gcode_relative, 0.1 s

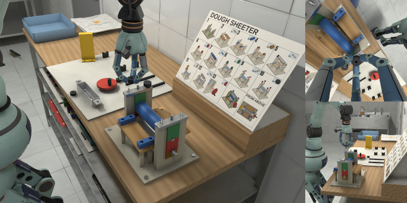R 366 -322 247, -3 0 -100, -35 94 1, 21, tips 0 -18 147, 16 9 146, -16 9 147. Base. Camera 13 -978 660, 46 69 -56, 84 -54 2

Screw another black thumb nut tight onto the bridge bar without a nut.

G91 G1 X-0.1 Y-28.4 Z5.3 A0.0 B0.1 C-1.1 S5.7
